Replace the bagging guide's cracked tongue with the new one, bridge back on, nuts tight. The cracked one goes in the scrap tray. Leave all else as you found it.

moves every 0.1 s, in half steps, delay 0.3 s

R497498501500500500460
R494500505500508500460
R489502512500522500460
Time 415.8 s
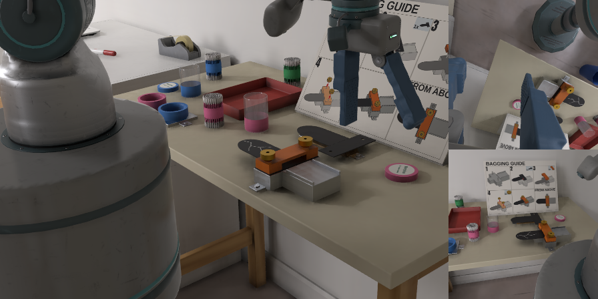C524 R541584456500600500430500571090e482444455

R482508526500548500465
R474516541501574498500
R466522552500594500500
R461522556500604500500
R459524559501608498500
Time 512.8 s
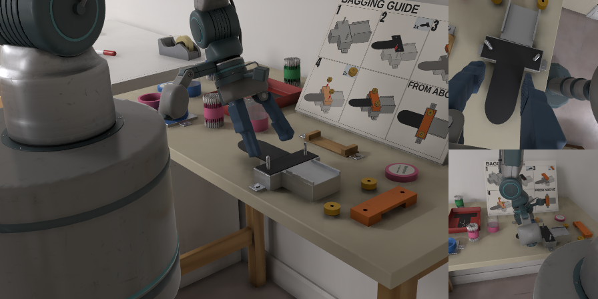C524 R509620514526590466416504447067e479469518

R565474445533558498500
R573488436530558499500
R579496435528558495500
R579496435528558495500
R578496437529556493500
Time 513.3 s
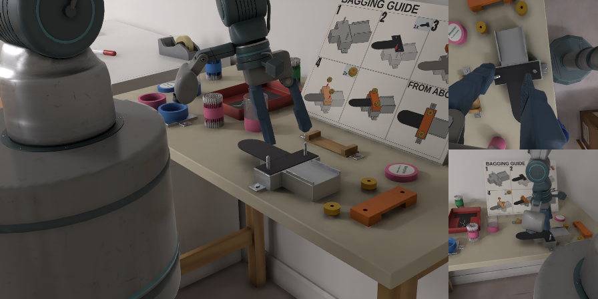C524 R518611506518597485402517489052e485457498

R579496435527554492500
R579500435525550493500
R578506440522546493500
R566518451525544495500
R548526465527542499500
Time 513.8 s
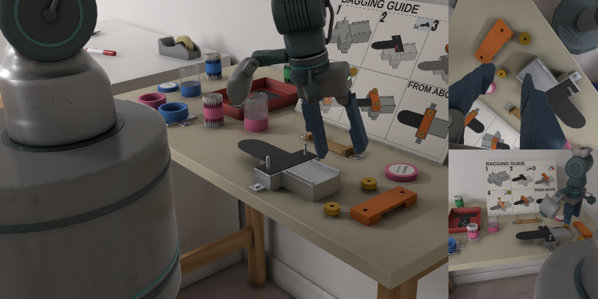C524 R539611488519598502412516545052e498458477

R527526482523532501500
R509520494516522501500
R502508501508510498500
R499500502
R497498501500500500500
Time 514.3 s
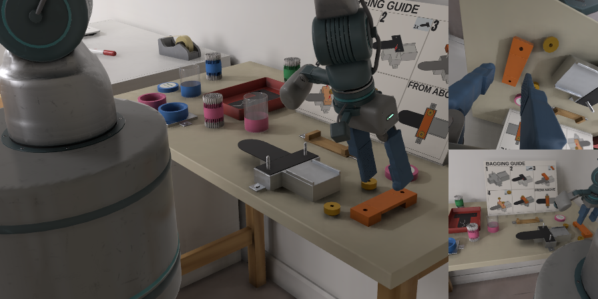C524 R554618476524596516437503578052e509465463

hold
hold
R499510502
R502522504
R505532506
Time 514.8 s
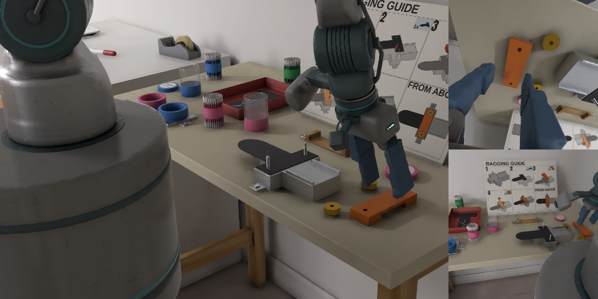C524 R555619476525595518441500581052e511466462

R508534506
R508528503
R504520501
hold
R500502500
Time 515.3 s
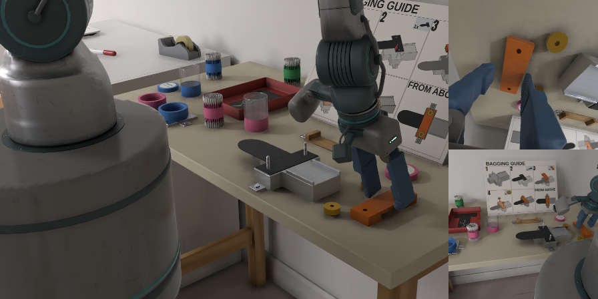C524 R557626477524595518441500581052e516472463

hold
R497498501
hold
R497498501501500498476
hold
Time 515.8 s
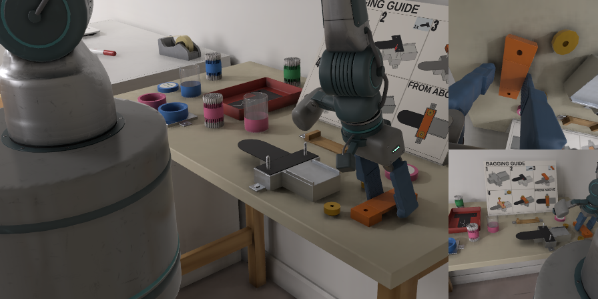C524 R558629477524595518441500581052e518475463

hold
hold
hold
hold
R497496501
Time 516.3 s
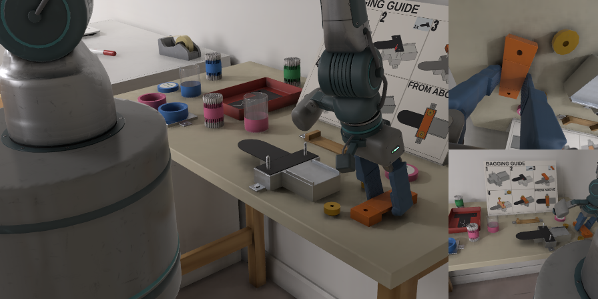C524 R558629477525595519441500581041e518475463

R497484501
R493466503
R481442514
R465428529
R446436550
R429454568
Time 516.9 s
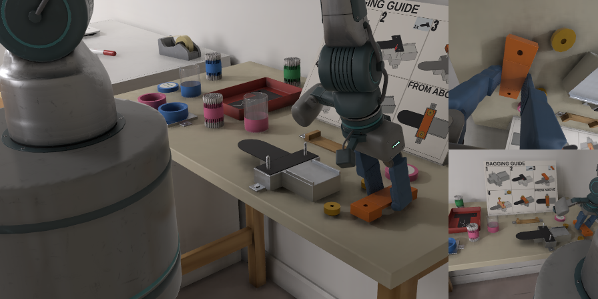C524 R558626478525595519441500581039e516472463

R422470575
R418480577
R416484576
R416486576
R421496572
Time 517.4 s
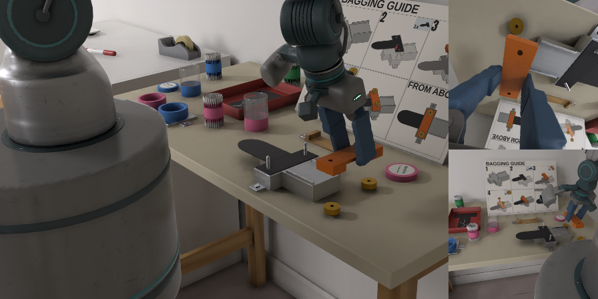C524 R544611492525595518442500581039e500458473

R431510564499500502500
R457520541
R480524518
R495514504
hold
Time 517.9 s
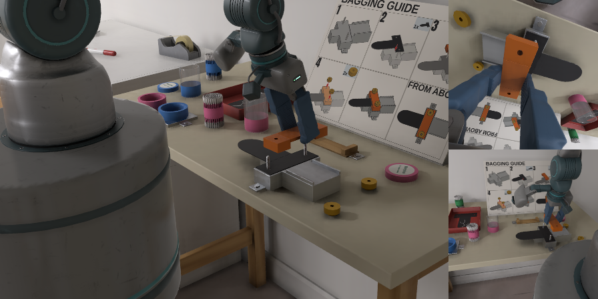C524 R523609512525595517442501581039e489455489

hold
R498502499503500499500
R498506499
R498508499503500499500
R498512499
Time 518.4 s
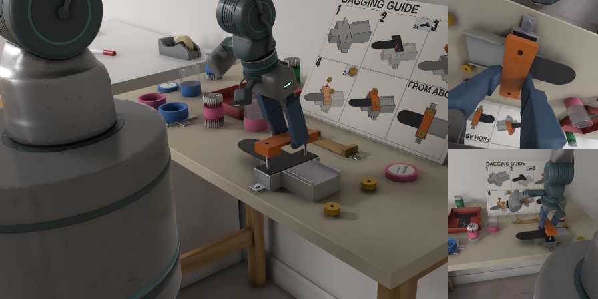C524 R521613514524595518442500581039e490458493

R498518499
R498522499
R498522499
R498518499
R498510499
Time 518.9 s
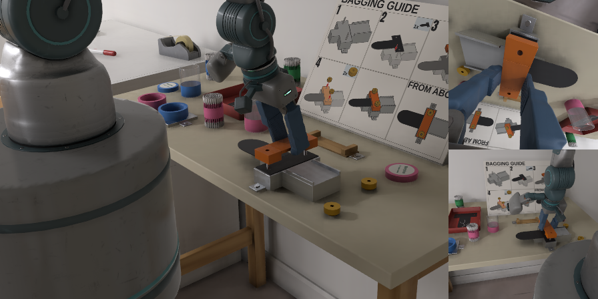C524 R521617514525595519442499581039e493461494

hold
hold
R498498499500500500513
hold
hold
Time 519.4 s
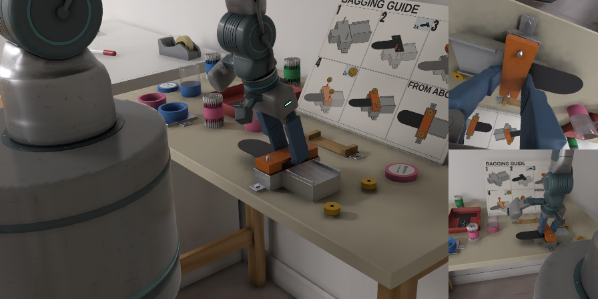C524 R521621514525595519442499581039e496465496

hold
hold
hold
R496486502
R495474504
R496468502497496501500
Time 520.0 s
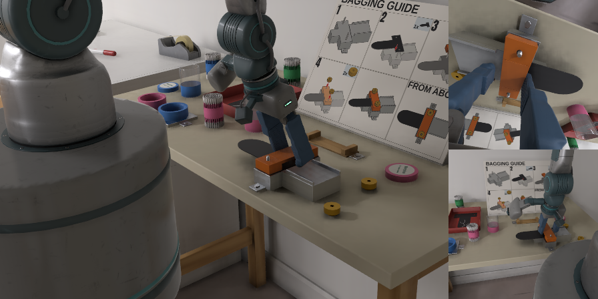C524 R521621514525595519442499581052e496465496

R502470497493494503500
R522472486492496504500
R545476473491500506487
R569488460490506508500
R589498452489510509500
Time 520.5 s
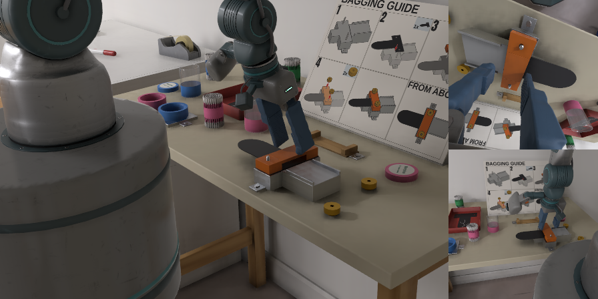C524 R521615514523596517439501580052e492460494

R594508448490510510500
R592516447491508513500
R580530451491504516500
R563540461491500516500
R535538478491496516500
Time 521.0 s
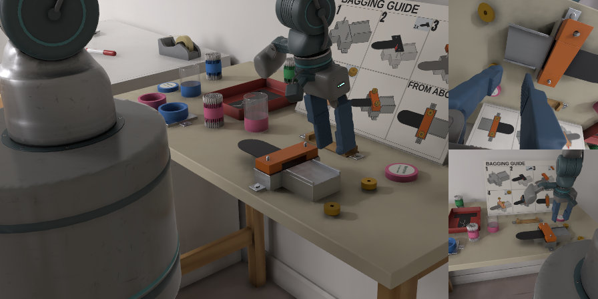C524 R542614503515599507444502583039e499461484

R511530491493494514500
R499516497495496507500
hold
hold
hold
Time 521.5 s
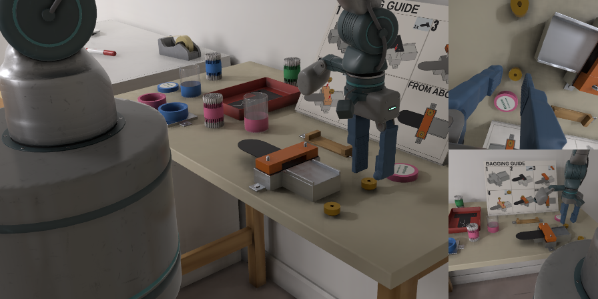C524 R554623496500600501442499582039e512473481

hold
hold
R496498502
hold
R497496501
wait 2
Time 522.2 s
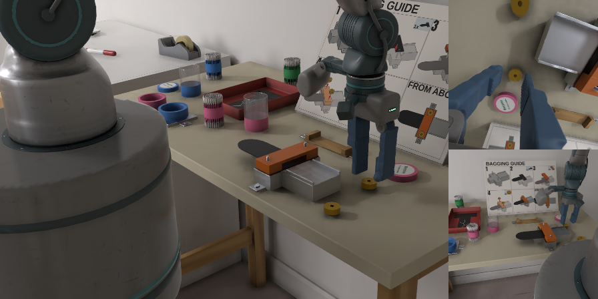C524 R554624496500600500442500582039e513474481

R498512499
R501526498
R502528497
R501522496
R498512496
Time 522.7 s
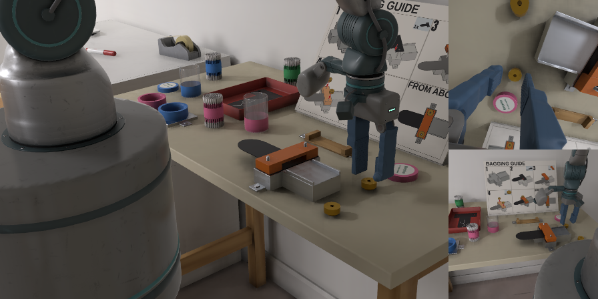C524 R554624496500600500442500582039e513475481

R498502499500500500477
R497498501
hold
hold
hold
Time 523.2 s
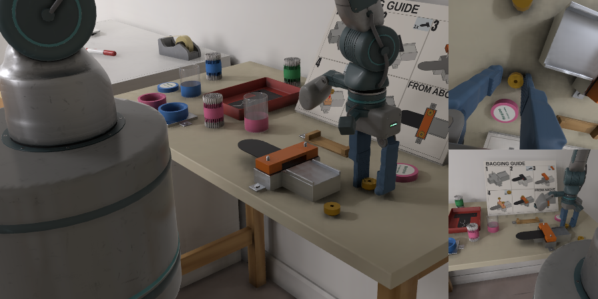C524 R555630495500600500442500582039e516479482

hold
hold
R497492501500498500500
R497486501500492500500
R497478501500476500500
R497472501500456500500
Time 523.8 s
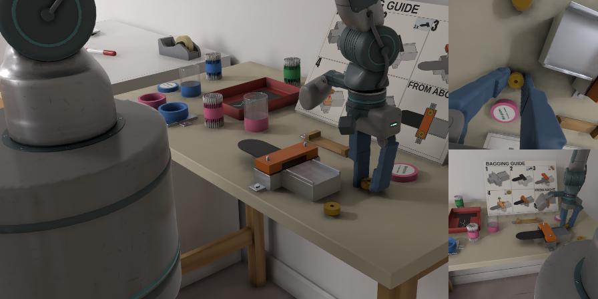C524 R555630495500600500442500582026e516479482

R492460504498430499500
R487454508498410499500
R482454512500400500500
R475458515499396502500
R470464518500396500500
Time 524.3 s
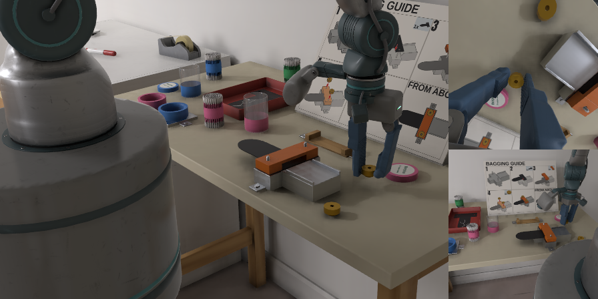C524 R554623496500600500414500550026e513474481

R467470523500398500500
R461476529500398500500
R456480533500396500500
R454484531500396500500
R452488530500396500500
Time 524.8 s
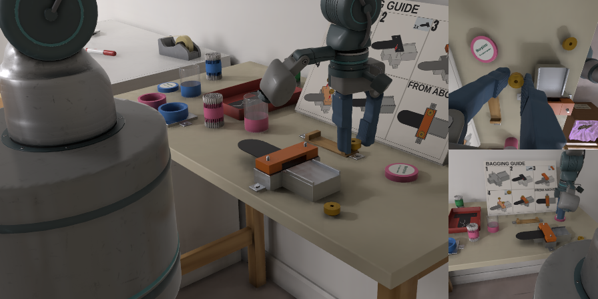C524 R547614501500600500410500457026e505466482

R457494531500396500500
R461500529500400500500
R471508521500412500500
R479512512500430500500
R489512505500458500500
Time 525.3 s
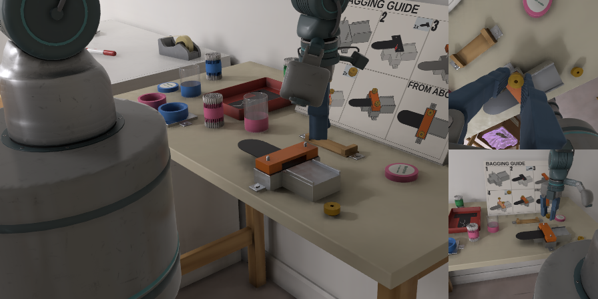C524 R535611510500600500486500401026e498462488

R496508499501480498500
R498502499
hold
hold
R498502499
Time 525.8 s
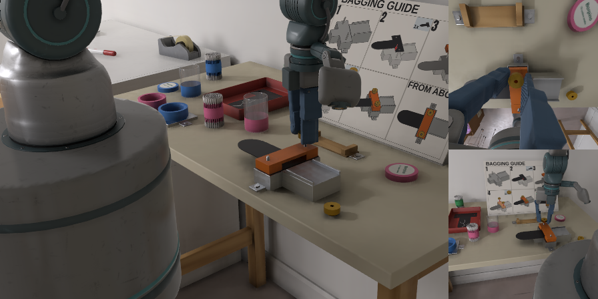C524 R532614512500600500531500405026e497463491

R498508499
R498510499
R496508499500504500500
R494504498500524500500
R491500499500550500500
R488500499500582500500
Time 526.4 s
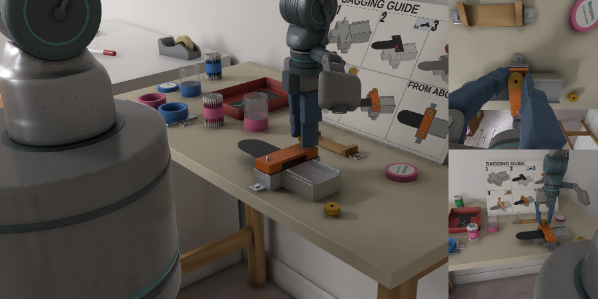C524 R532616512500600500531500405026e498464492

R484500501500606500500
R485500504500616500500
R485500507502618501500
R489500509502618501500
R490500510502618501500
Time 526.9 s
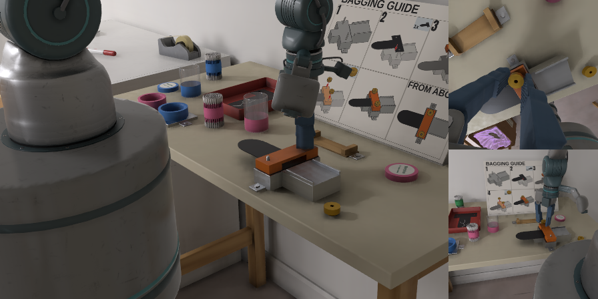C524 R530617512501600500474500403026e498464493

R494500513503618499500
R495500514503618499500
R498500513503618499500
R501500513503618499500
R504500512504618498500
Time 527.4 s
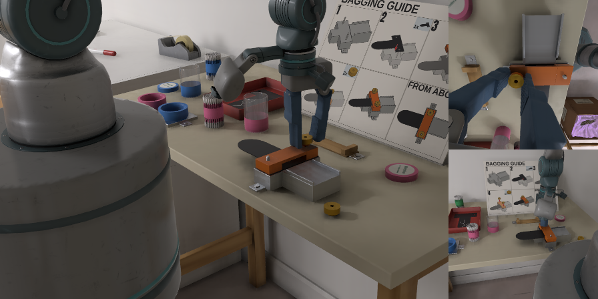C524 R528617514500600499402500480026e496464495

R508500510502618497500
R509500508501618498500
R509500504501618498500
R511500502501620498500
R511500498501620498500
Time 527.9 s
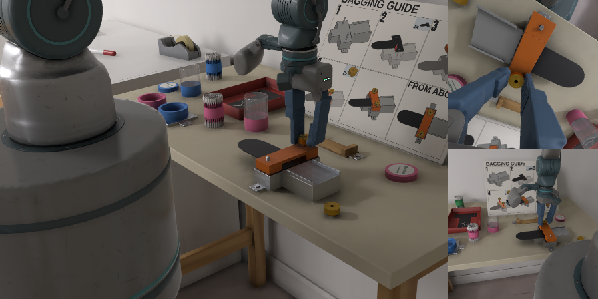C524 R529617518500600499438500578026e497465496

R511500495501618498500
R510498492499618497500
R508500491498618499500
R505498489498618499500
R504498488498618499500
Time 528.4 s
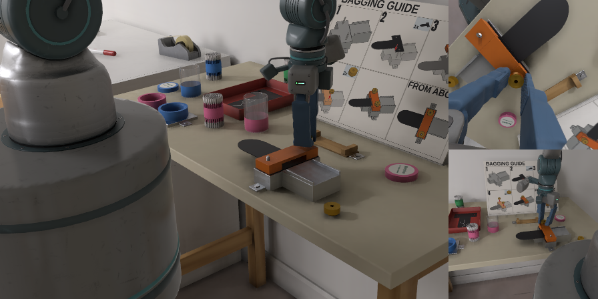C524 R533617518499600500542500591026e498466495

R499498487498618499500
R497498486498618499500
R495498487500612500500
R492498490500592500500
R493498493497566501500
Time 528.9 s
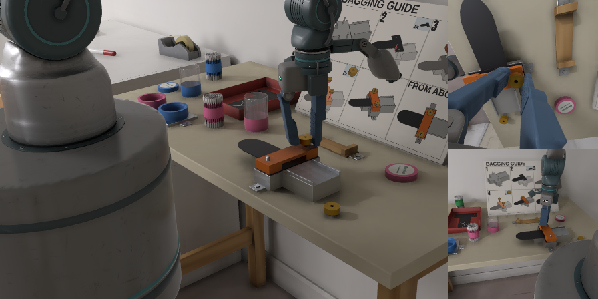C524 R534617515500600501600500502026e499466493

R495498497499536502500
hold
hold
R497498501500500500510
R497498501500500500509
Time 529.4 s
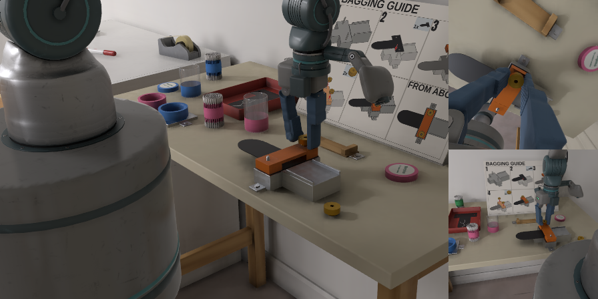C524 R534617513500600500576500435026e499465492

hold
hold
R497498501500496500500
R502498501500476500500
R505498503500448500500
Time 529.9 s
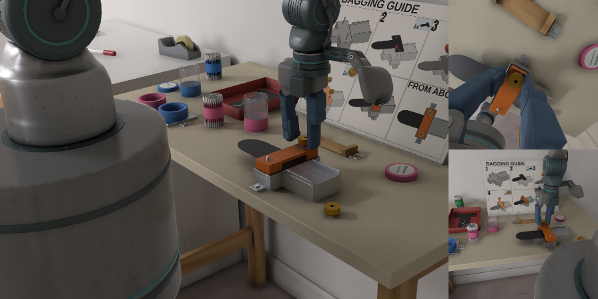C524 R534617513500600500574500433034e499465492

R506498509500418500500
R504498512500394500500
R500498514500384500500
R496498517500382500500
R493498514501382498500
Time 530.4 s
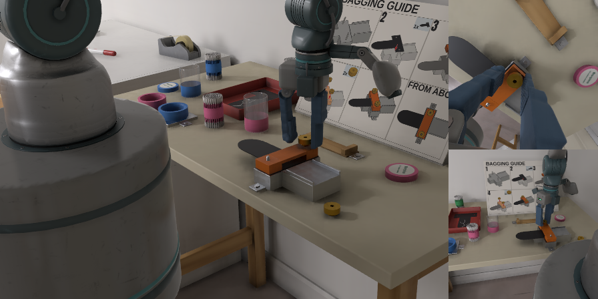C524 R535617514500600500594500465035e500466493

R489498512501384498500
R486496510500384500500
R484496509502382501500
R482498505502382501500
R483498500500384500500
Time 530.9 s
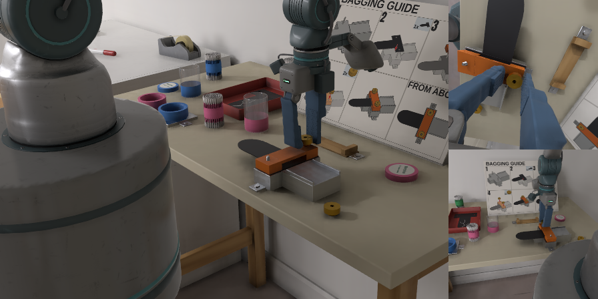C524 R534617518500600500574500567035e498466495

R482498497500384500500
R485498494500382500500
R485498490500382500500
R486498488499384502500
R490496486499384502500
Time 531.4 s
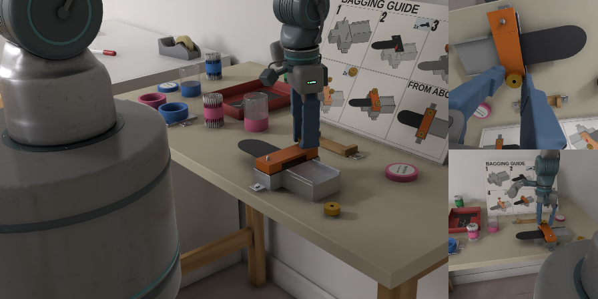C524 R530617519501600500483500599035e497465497

R493496485500382500500
R495498482500382500500
R498500482499384502500
R503498485497384501500
R507498486498382499500
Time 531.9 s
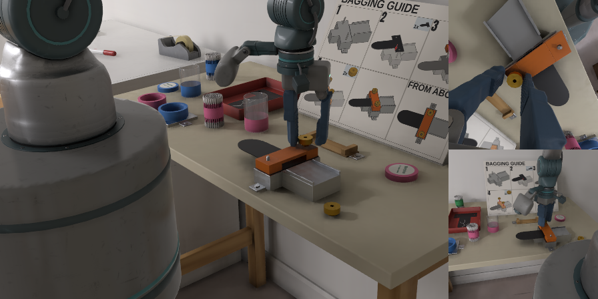C524 R527617516501600500402500518035e496464495

R509498487500382500500
R511498491500382500500
R513498495498382499500
R512498496498388499500
R509498501501408498500
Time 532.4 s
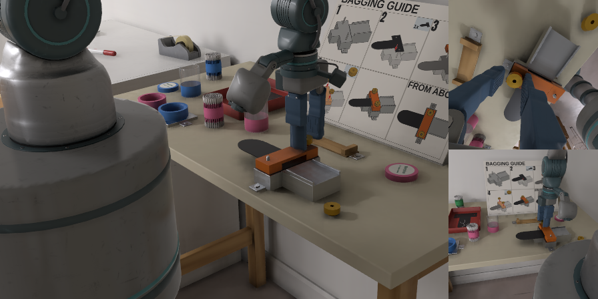C524 R529617512500600500440500420035e498464493

R507498505501434498480
R502498504498464499500
hold
R497498501501500498500
R497498501501506498500
